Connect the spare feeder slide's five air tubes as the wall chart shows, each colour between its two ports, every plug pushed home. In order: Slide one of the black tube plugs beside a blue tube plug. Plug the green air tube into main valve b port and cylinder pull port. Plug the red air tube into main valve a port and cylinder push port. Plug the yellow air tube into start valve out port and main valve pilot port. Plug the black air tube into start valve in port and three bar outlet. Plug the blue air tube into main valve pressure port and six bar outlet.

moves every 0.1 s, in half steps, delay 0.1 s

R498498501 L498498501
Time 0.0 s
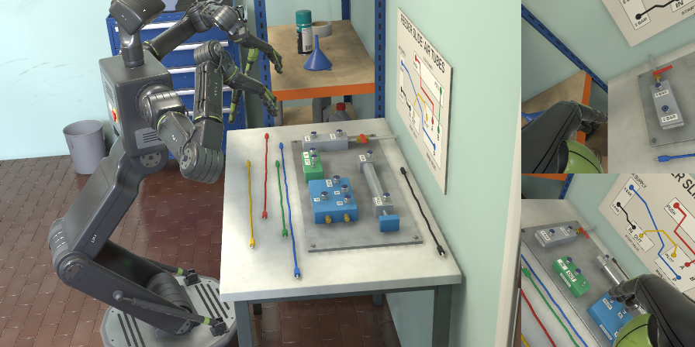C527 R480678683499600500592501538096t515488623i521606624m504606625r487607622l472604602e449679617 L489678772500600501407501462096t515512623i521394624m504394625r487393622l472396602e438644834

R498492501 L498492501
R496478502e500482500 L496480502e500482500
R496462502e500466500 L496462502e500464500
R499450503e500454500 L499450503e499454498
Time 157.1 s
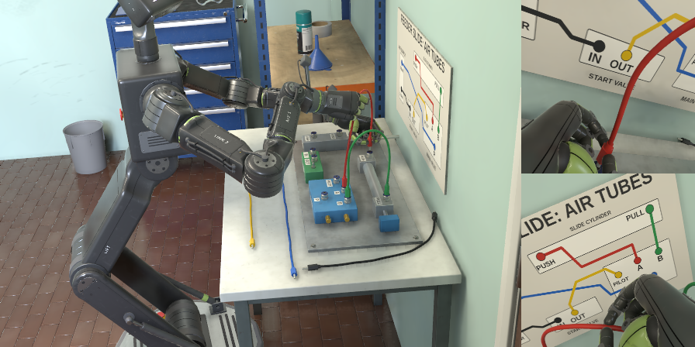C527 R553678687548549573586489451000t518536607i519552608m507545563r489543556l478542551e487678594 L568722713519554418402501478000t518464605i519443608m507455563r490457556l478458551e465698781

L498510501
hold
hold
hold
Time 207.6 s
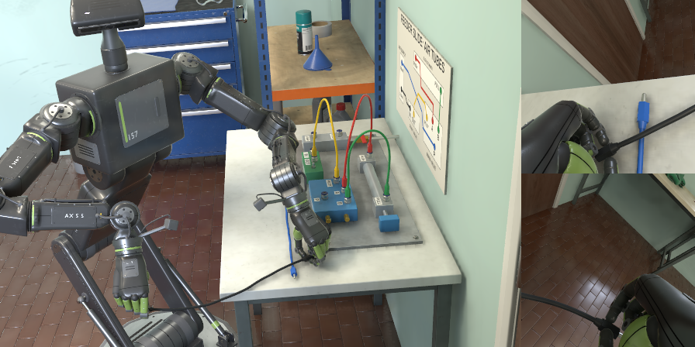C527 R416738550499600509515509402002t518534606i519557607m507545563r490543556l478542551e339669558 L511746601495600505437493577005t518468607i518438607m507456574r490459566l478461560e496696695

Lt500503499i499500500
Lt500500498i500502499m500500499r500500499l500500499
Lt501496498i501504498m500500497r500500497l501500497
Lt500493498i501506498
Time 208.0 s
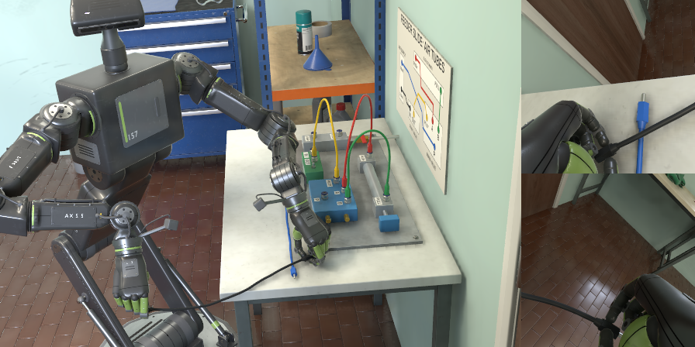C527 R416738550499600509515509402002t518534606i519557607m507545563r490543556l478542551e339669558 L511746601495600506437492577005t518468606i518440607m507456574r490459566l478461559e496696695

Lm500500497r500500497l501499497
Li501506499m500500497r500500497
Lt501494498m500500497r500500497l500500498
Lm500500497r500500497l500500498
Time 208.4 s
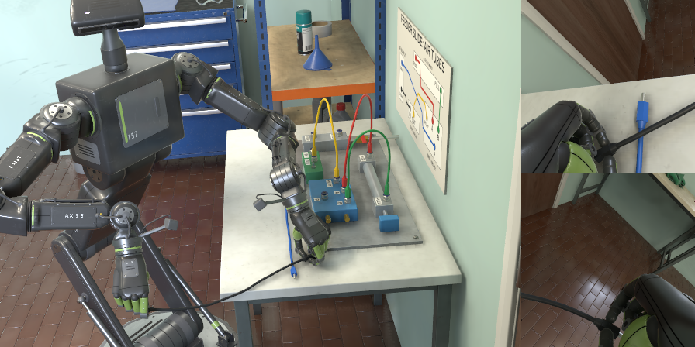C527 R416738550499600509515509402002t518534606i519557607m507545563r490543556l478542551e339669558 L511746601495600506437492577002t517466606i519441607m507456569r490459562l479460555e496696695

Lt501494497i501506498m500500497r500500497l500500498
hold
Lm500500497r500499497l500499498
hold
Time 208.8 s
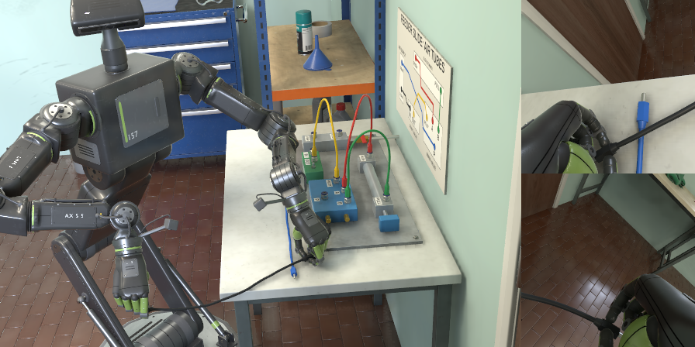C527 R416738550499600509515509402002t518534606i518557607m507545563r490543556l478542551e339669558 L511746601495600506437492577002t518466606i519441607m507456566r490459559l479460553e496696695

L500502504
L500494504m500499498r499499499l500499499
L500486504
L500478504
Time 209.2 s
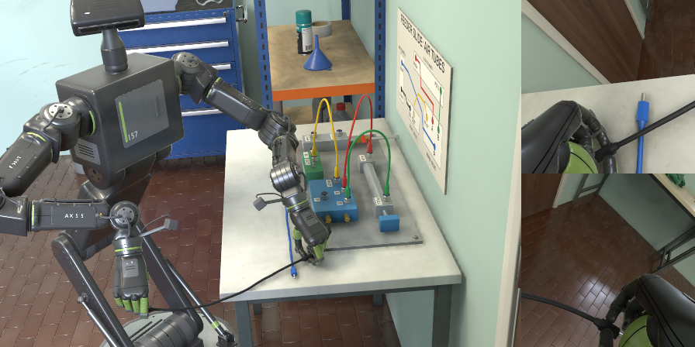C527 R416738550499600509515509402002t518534606i518557607m507545563r490543556l478542551e339669558 L511746601495600506437492577002t518466606i519441608m507456563r490458557l478459551e497696695

L499476503
L499482503t500494498i501508496r500499499
hold
hold
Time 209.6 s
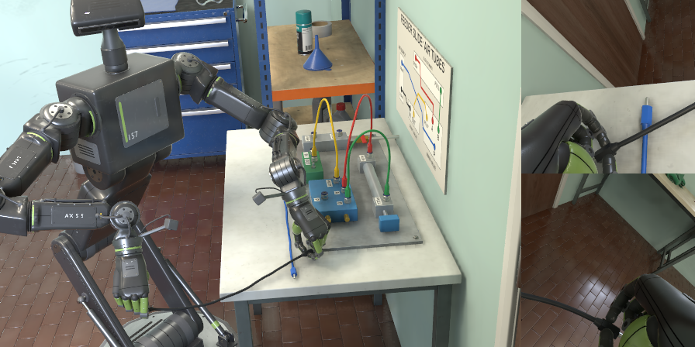C527 R416738550499600509515509402002t518534606i518557607m507545563r490543556l478542551e339669558 L511742601495600506437492577001t518465605i518442608m507455563r490457556l478458551e497695695

hold
hold
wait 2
R501494502 L501494502
R502476504500496500500 L501476502500502500500e508484499
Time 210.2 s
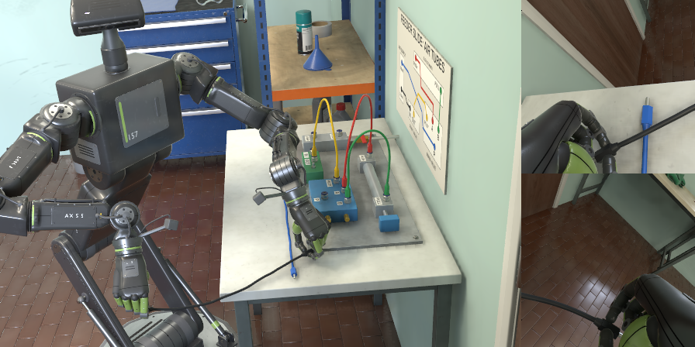C527 R416738550499600509515509402002t518534606i518557607m507545563r490543556l478542551e339669558 L511742601495600506437492577001t518465605i518442608m507455563r490457556l478458551e497695695

R504454505500490500500 L501452506
R518434507500476500500 L507428521500504500500
R540422511500464500500 L512414538
R570428515500456500500 L524416564501496502500
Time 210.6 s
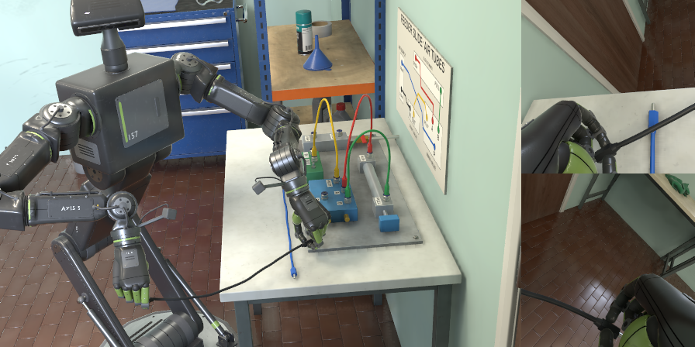C527 R418730550498600509524509403002t518534606i518557607m507545563r490543556l478542551e337666558 L512733603495600506438492578001t518465605i518442608m507455563r490457556l478458551e500691696

R595442522500452500500 L531430587501490502500
R606462523500452500500 L537450600501484502500
R606478523500454500500e582502488 L537468604501482502500e515480589
R595492522499462498500e573502492 L532486597501482502500
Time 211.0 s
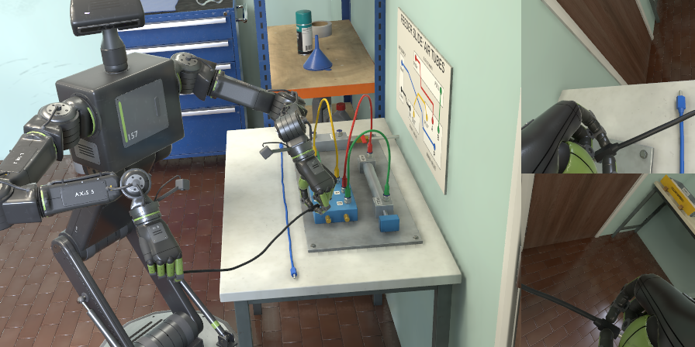C527 R436718554495600508555509417002t518534606i518557607m507545563r490543556l478542551e349666555 L518718619494600506433492574001t518465605i518442608m507455562r490457556l478458551e506685711

R580500519499468498500 L525498587502482499500
R561504515499476498500 L518504566502486499500
R544502511499482498500 L515502548501490502500
R522502506 L507502525501494502500
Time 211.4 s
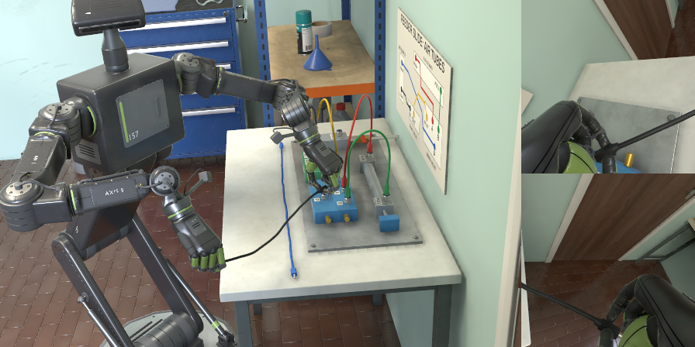C527 R455718557493600506574509433002t518534606i518557607m507545563r490543556l478542551e363666554 L525717637494600505424492565001t517465605i518442608m507455562r490457556l478458551e506683727

L500498509
R498498501
hold
hold
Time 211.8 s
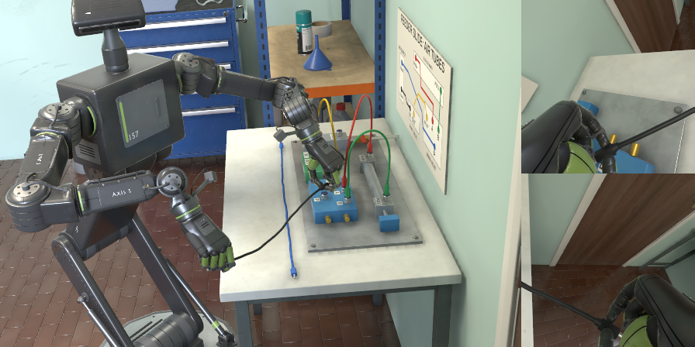C527 R458718558493600505577508436002t518534606i518557607m507545563r490543556l478542551e366667554 L526717641493600505423491563001t517465605i518442608m507455562r490457556l478458551e506682730

hold
hold
B496499506
Lt501495499i501508496 B489498518
B481497531
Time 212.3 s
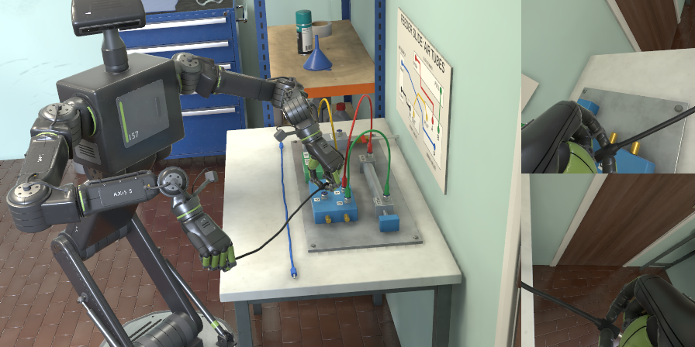C527 R459718559493600505577509437002t518534606i518557607m507545563r490543556l478542551e366667554 L525718643492600506422490562001t518465605i518442608m507455562r490457556l478458551e505682730

B474495542
B468494552
B463492561
B459491569
